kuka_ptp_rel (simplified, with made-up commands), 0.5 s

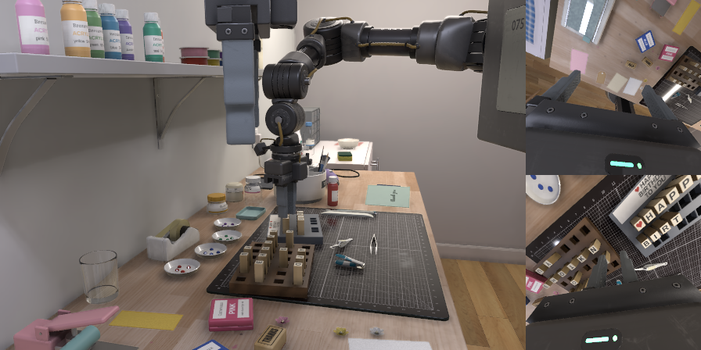R joints 98 34 -118 105 -66 1 13, 503 -261 816, 0 0 -100, -55 -83 0, 24. L joints 131 28 -128 90 -75 35 144, 558 298 1071, 0 0 -100, 0 -100 0, 110. Torso joints 679. Base. Camera 537 675 1106, 2 -98 -22, -100 -2 -2

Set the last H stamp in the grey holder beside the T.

R: PTP_REL {A1 1.79, A2 -14.69, A3 -3.72, A4 -9.19, A5 5.05, A6 6.22, A7 -48.67}
L: PTP_REL {A1 0.19, A2 -0.14, A3 0.00, A4 -0.15, A5 -0.18, A6 0.23, A7 -0.12}
SET_torso({t1 -1.9})
